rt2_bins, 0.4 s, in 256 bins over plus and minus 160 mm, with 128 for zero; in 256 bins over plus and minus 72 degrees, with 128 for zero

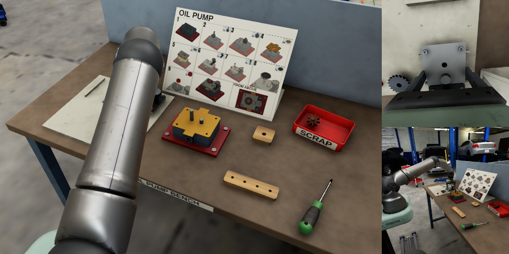R 660 302 31, 0 0 -100, 100 -1 0, 96. Camera -47 -217 741, 64 31 -70, 43 -90 -1

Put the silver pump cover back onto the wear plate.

0 128 128 147 128 128 128 56
